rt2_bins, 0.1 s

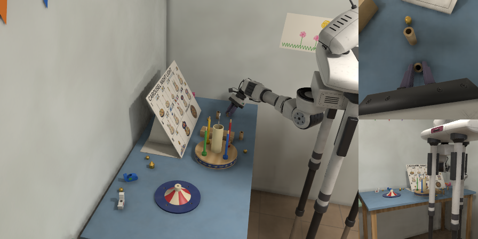R 615 -531 819, 45 34 -82, 61 -79 0, 22. Base. Camera 508 1432 1912, 18 -84 -51, -97 -23 3

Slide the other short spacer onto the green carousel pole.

0 128 128 130 128 128 128 255 128 128 128
